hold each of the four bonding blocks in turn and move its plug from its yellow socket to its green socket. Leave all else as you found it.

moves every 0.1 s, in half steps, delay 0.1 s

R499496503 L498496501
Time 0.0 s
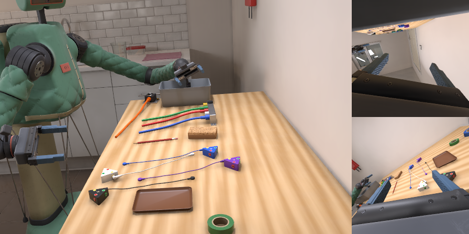C519 R411592486598507518514539409110e281654550 L511586647520507402591461516110e446615810

R499492503 L498492501
R497480502e503484496 L497482504e502488495
R497464502e503466498 L497466504e500472496
R497450504e503454496 L497452504e502458495
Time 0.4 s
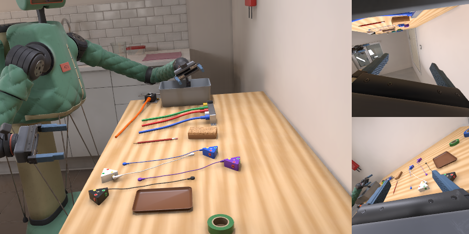C519 R411590485598507519514539409110e281653550 L511584647520507402591461516110e446614810

R499442503e504450491 L497442502e506454494
R498446501e504454491 L498446501e506456494
R498450501e503454494 L498452501e503458494
R499452503e503454496 L498454501e502460495
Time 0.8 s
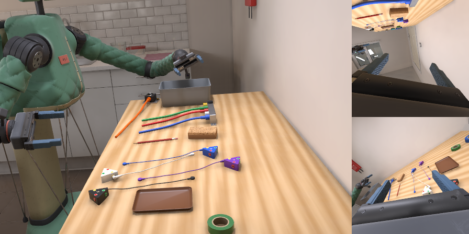C519 R411579486598507519514539409110e281644549 L511573647520507402591461516110e447604810

R497454504e503456496 L497454504e502460495
R497456504e503458498 L497454504e502460495
R497456502e503458498 L497458504e502462495
R498456501e503456498 L498456501e501462493
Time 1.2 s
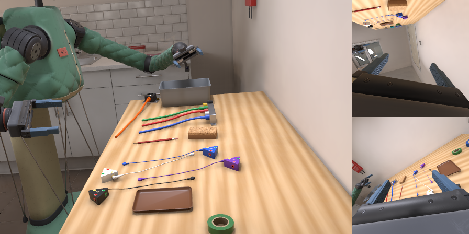C519 R411570486598507519514539409110e281635550 L511564647520507402591461516110e447595810

R498462501e504458503 L498464501e499464494
R499478503e504474503 L497480502e499478494
hold
hold
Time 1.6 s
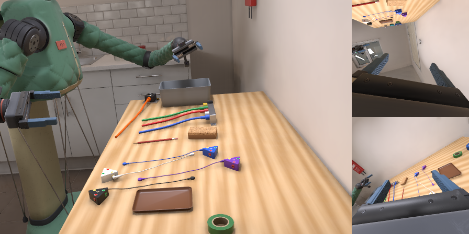C519 R411565486598507519514539409110e281627551 L511559647520507402591461516110e446587810

hold
hold
R500498504498500501460 L496496497501500497460
R524506514497502506460 L491502475507502492460
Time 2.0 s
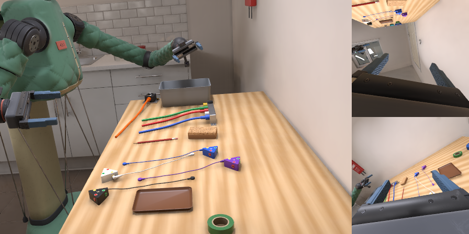C519 R411565486598507519514539409110e281627550 L511559647520507402591460516110e446587810

R550514525496504514463 L485510449515504485460
R575524532496504521500 L480518424522504478460
R587530536494506526500 L477522410525504475460
R590530539494506526500 L475524406527504474461
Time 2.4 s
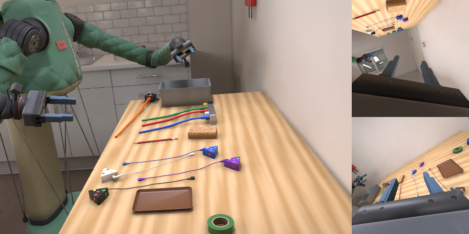C519 R423569490597519516508537408067e280623545 L508562635519516403585448508047e452586803

R590530542492506527500 L473522407527506471500e550486413
R589530540492506527500 L473522407527506471500e549482411
R590530542492506527500 L473522407528506473500e546482406
R589530540494506526500 L473524407528504473500e543484400
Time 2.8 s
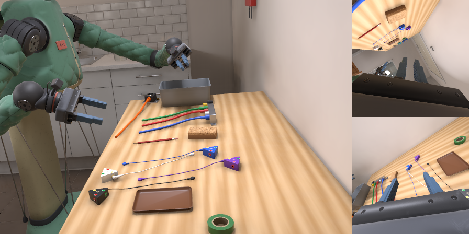C519 R445578499591540510496533406067e286609527 L503569612520532408571431491019e463583782

R589530540494506526500 L474522404527504471500e541480397
R588530538494506526500e582448429 L473522407526504472500e537478397
R589530540491506525500e592444430 L474520409527506474500
R586530539493506524500 L473522410527506474500
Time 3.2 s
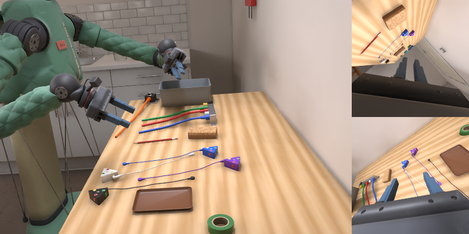C519 R462584506584555505488528405067e296601516 L499574594525544413557422477019e469580766

R582530537493506524500 L476520412527504474500
R573524532494506522500e598438445 L477518421523504476500e520470400
R561520528495506519500e587438454 L480512436521504479500e516466413
R556518526496504518500e587454467 L481512442519504480500e511470418
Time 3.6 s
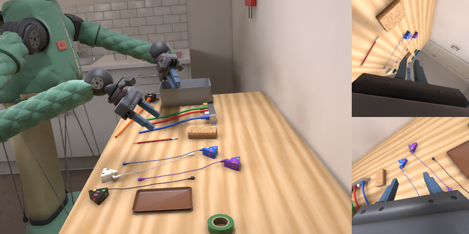C519 R479591512573568499479521404067e315589504 L494579576530553421542418461019e474574746

R555518524495504516500e590468480 L483510450515502485500e506478428
R555520524495504516500e594494496 L487508459511502487500e504482438
R557520523495504516500 L488506466510502490500e502484446
R561524528496504518500 L494502481508500493500e500490463
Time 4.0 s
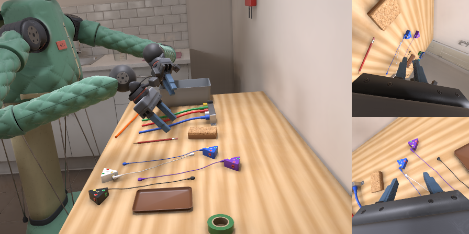C519 R491596517564576494474515405067e332581499 L491581565535558426532419451019e476569732

R567526529496504521500 L493498492e499496478
R572530531496504521500
R579536531494504522500 L497496504
R573536528494506522500
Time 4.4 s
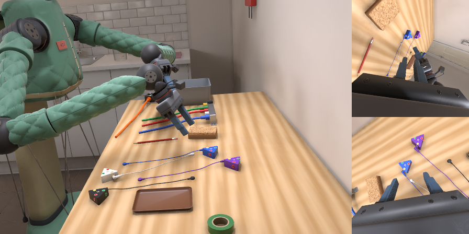C519 R506604522552585490470508405067e354588504 L491582563536559428530419449019e477567728

R560534521495504519500
R537526514496504514500
R517514506497502506500
R505504502
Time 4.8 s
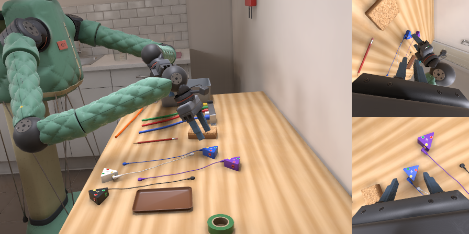C519 R517611525540590486466501406067e373592512 L491582563536559428530419449019e477567728

L497496502
R498498501500500500500
hold
R499496503
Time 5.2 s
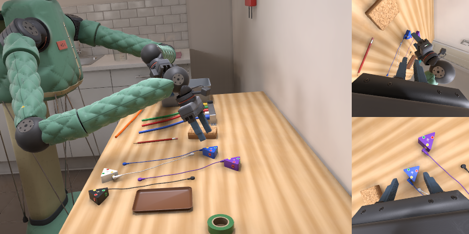C519 R518612526540591486466500406067e375592513 L491582563536559428530419449019e477567728

L499496503
hold
R497492502
R495490503
hold
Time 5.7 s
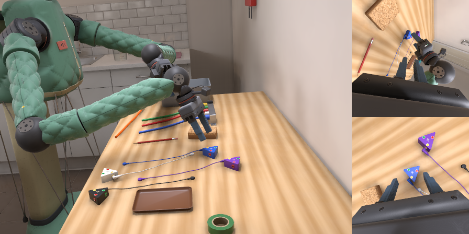C519 R518612526540591486466500406067e375592513 L491582563536559428530419449019e477567728

hold
hold
R514532492 L497498502
R527562483500498500500
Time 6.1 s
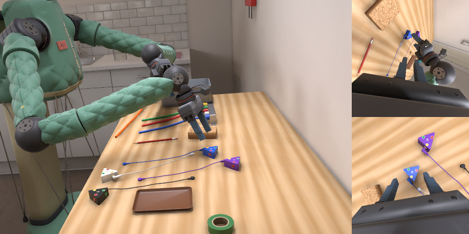C519 R518611525540590486466500406067e375592513 L491582563536559428530419449019e477567728

R530568483
R522546490
R511528499
R504512500 L497494504
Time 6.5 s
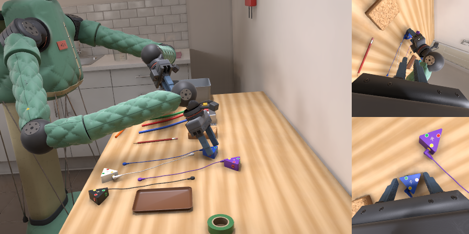C519 R524625522540591486467500406067e377595516 L491582563536559428531419449019e476567728

hold
hold
R498496501500500500460
R498496501500500500460
R498496501500500500460
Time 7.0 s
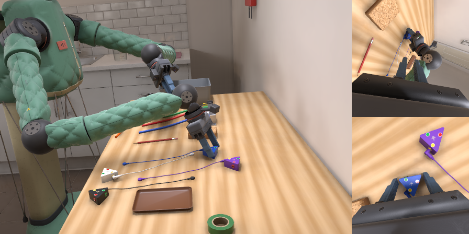C519 R524626522540591486467500406067e377596516 L491582563536559428530419449019e476567728

R498496501500500500460
R499496503500500500490
R497496504500500500490
R497492502500500500490
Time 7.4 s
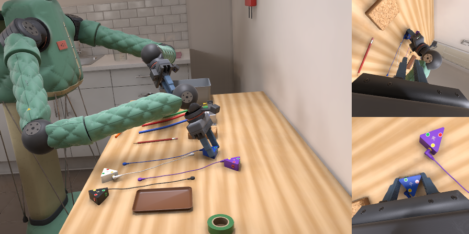C519 R524626522540591486467500406055e378596516 L491582563536559428530419449019e476567728

R497470502505502504500e522500511
R496446505512506509500
R489428513519508514500
R480424518524510519500
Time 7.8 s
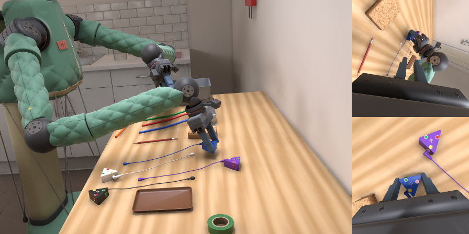C519 R524619522536593491465504407055e380595517 L491582563536559428530419449019e476567728

R472424527526512522500
R463434537526512522500
R455444546526512522500
R449454552528512521500e514496504 L499500498
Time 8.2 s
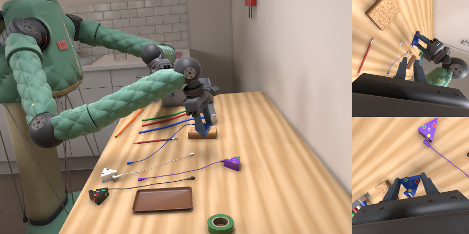C519 R517605528522597506455515412055e385591516 L491582563536559428530419449019e476567728

R444466556528512521500e500480488 L507514480
R442474555526512522500e490466474 L517530461
R448482550524512519500e487466473 L519532455
R461490540519508514500e490476483 L516526468
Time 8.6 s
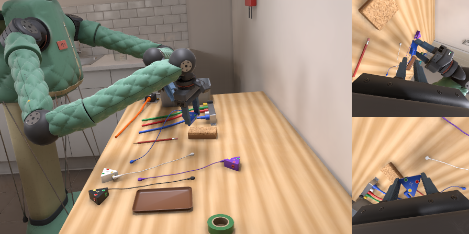C519 R506599539508597523445523420055e383586513 L494586558536559428530419449019e476568724

R475494525e498486492 L510514481
R489494513504502503500e504496500 L504504495
hold
hold
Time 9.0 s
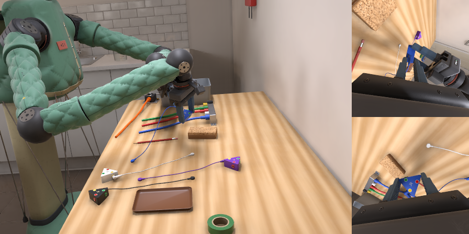C519 R502599543505596529442526423055e380583509 L496590554536559428531419449019e474570720

hold
L498498501
hold
hold
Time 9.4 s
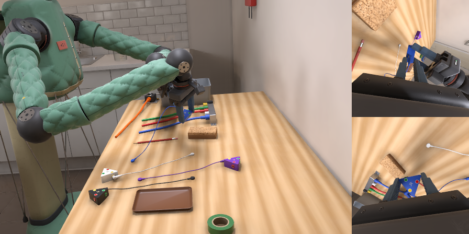C519 R502599543505596529441526423055e380582509 L496590554536559428530419449019e474570720

R497498504 L496494505
R498498505
hold
R499496503 L497496504
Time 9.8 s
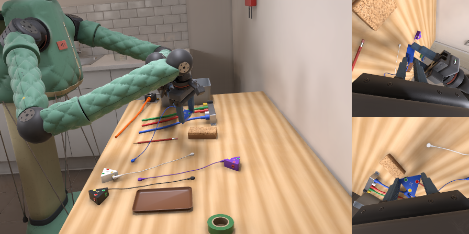C519 R502599544505596529442526423055e380583509 L496589554536559428530419449019e474570720

hold
hold
L506510490497502499500
L512520480
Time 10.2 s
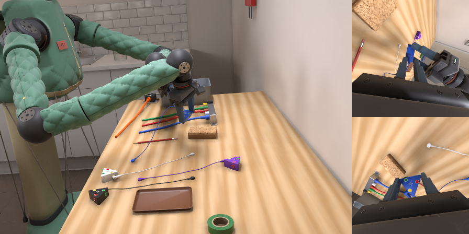C519 R503599543505596529442526423055e380583509 L496589554536559428530419449019e475570720

L512520480499500498500
L505508488
hold
hold
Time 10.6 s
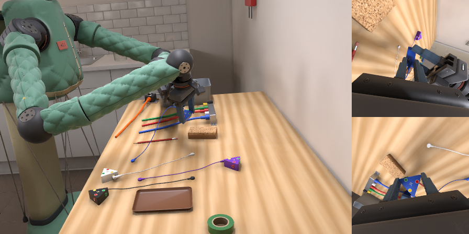C519 R503599543505596529442526423055e380583509 L498594550536558427530419450019e473572717

L497494504500500500481
hold
hold
hold
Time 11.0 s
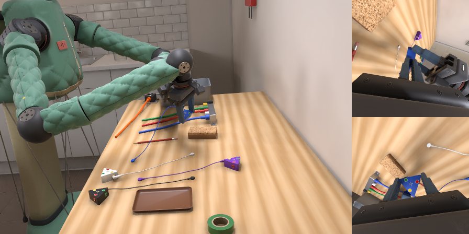C519 R502599543505596529442526423055e380583509 L498593550536558427530419450008e473572716

hold
L499492510e502494499
L499488519e504492507
L501480531e506492519
R499498498499498498500 L504476539498502501500e507494526
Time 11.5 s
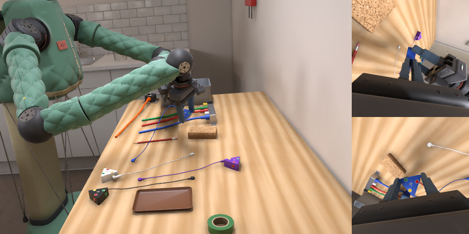C519 R503599544505595530441527423055e380583510 L498593552536558427530419450007e474571718

R497496499500492491500 L508480539495510503500e509494536
R497494502500486484500 L509488532489520504500e507494542
R495494503502480478500 L513494527487528505500e510484543
R494494506502476474500 L515496523485532506500e512476537
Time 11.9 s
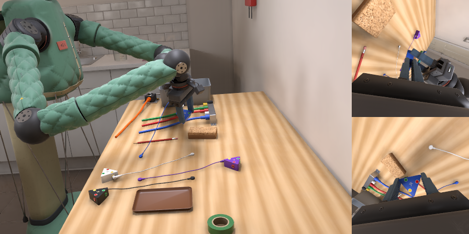C519 R502599544510595530449531419055e378583509 L500590559528555421527417451007e476569727

R494496506503476473500 L517498518485534506500e513468527
R495494503503476473500 L518498513487534505500
R495494503503476473500 L521500509489534504500
R495494503502478474500 L518500504490532503500
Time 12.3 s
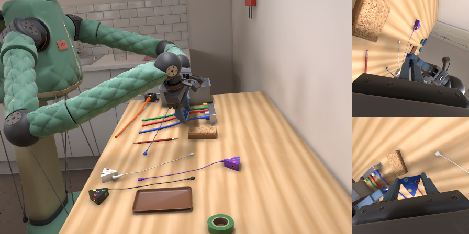C519 R502599544522591534471540413055e370584506 L504590562505548412518413454007e478563735

R494494506502478474500 L515502498491534505500
R494494506502476474500 L512502493493536504500e472566442
R493494504503476473500 L507502487493536504500e474550430
R493492504503476473500 L505500484495536503500e477536417
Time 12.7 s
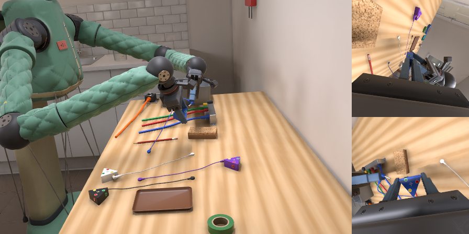C519 R501598545532586540494544410055e363585505 L508591561482543411510411455007e475571731

R491494505503476473500 L501502481497536504500
R491494505502476474500 L497502479499536503500
R491494505501476472500 L492502477501536502500
R491494505502478474500 L487502477504534503500
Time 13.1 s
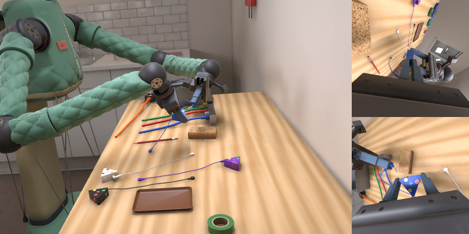C519 R500598545541578548518544412055e356587504 L509592556458540418501410456007e472575716

R494494506502480476500 L485502481504532503500
R494494506503482480500 L482500485504526503500
R496496505502488487500 L486500492504516503500
L492498498
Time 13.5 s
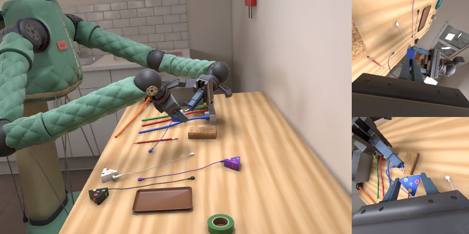C519 R499598546545570555538541417055e352590505 L506594552441541430493412454007e469571699

R497494504499498498500 L497496502500502500500
hold
hold
L497496502
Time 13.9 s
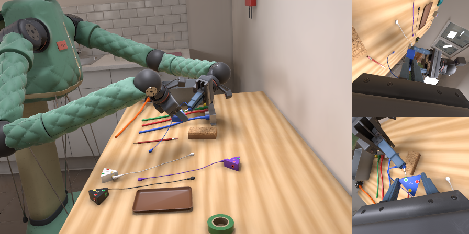C519 R498597546545570556539540417055e351591505 L505594551440541431493412454007e468570696

R498496501
hold
hold
hold
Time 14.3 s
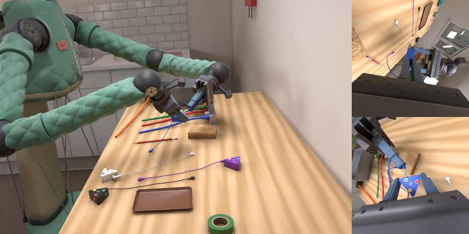C519 R498597546545570556539540417055e351591505 L505594551440541431493412454007e468570696

L497496502499498498500
L491498500
L488500500
L483500498500500500500
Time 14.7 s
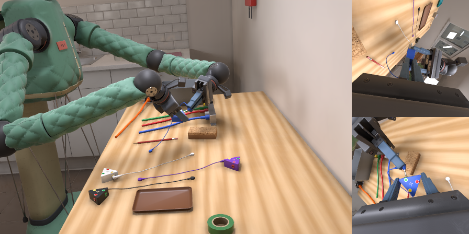C519 R498597546545570556539540417055e351591505 L504594551441541431492412454007e468571697

L482500496e492494477
R498496501 L485498497
hold
hold
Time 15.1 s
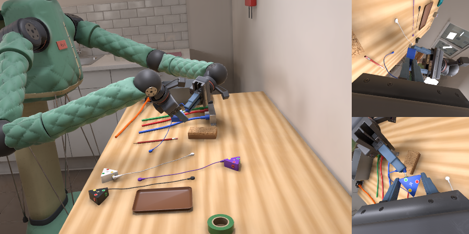C519 R498597546545570556540540418055e351590505 L502595550441542430492412454007e468571698

hold
L482500496
L468504492499500503500
L465504490498500505500
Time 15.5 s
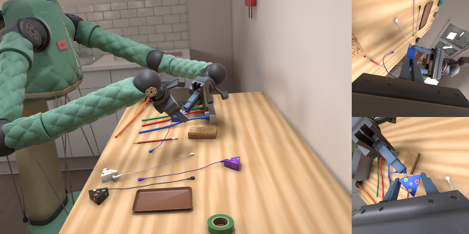C519 R498598546545570556540540418055e351590505 L501595550441541430493412454008e468571698

L466504492
L470502492
hold
L496494500502504499500
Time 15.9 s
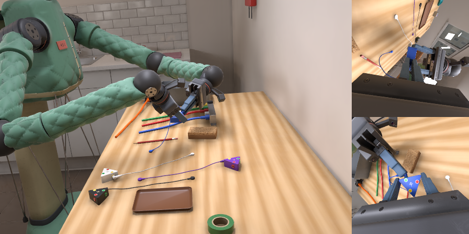C519 R497598546544571556540540418055e351590505 L499596549442540429495411454007e467574699

L510492506503504496500
R505494504 L510492506
hold
hold
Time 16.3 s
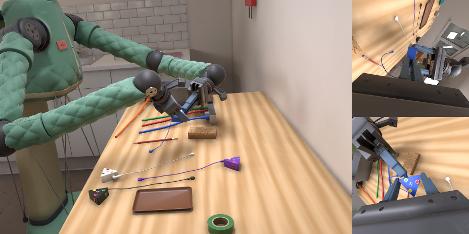C519 R499597546546569556539540417055e351590505 L500595550441541431493412453007e468572697

hold
L502494503499500498511
hold
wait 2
L504492511
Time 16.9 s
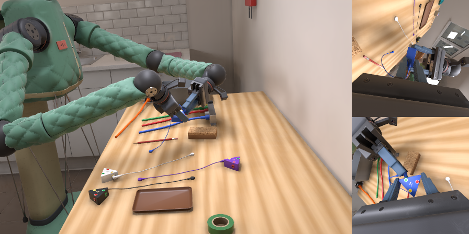C519 R498597546545570556539540417055e351590505 L501595550441542431492412453018e468571697

L514484524
R506496494497506502500 L528474537
R522500481491514505500e530506508 L535468547e512478505
R537504468486522508500 L536470548e513476507
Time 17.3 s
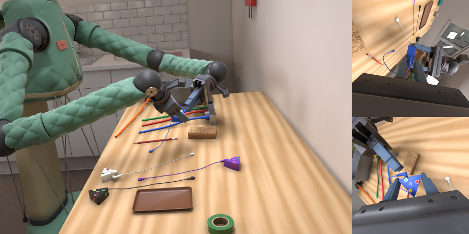C519 R499598545546570554538540417055e352590505 L504593554441542431492412453018e469571700

R549510461483528510500 L533472543
R552512457481532511500 L520480528
R551518456480532509500
R546524456478532510500
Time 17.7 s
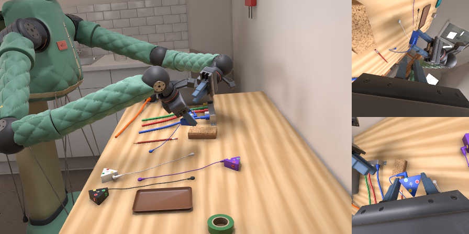C519 R509600537549579537519532407055e359588506 L511588562441542431492412453018e472568706

R546530459479534512500
R541536463479534512500
R538546465478532510500
R530552472478532510500
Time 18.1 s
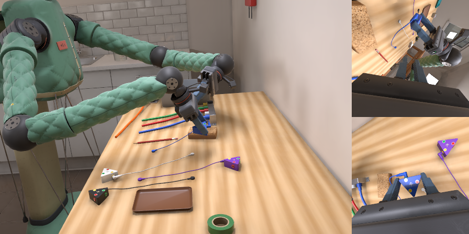C519 R519607528548586514494519402055e369588508 L511588562441542431492412453018e472567706

R522558478479532512500
R514558488483528510500
R505556493486520508500
R501542497490512503500
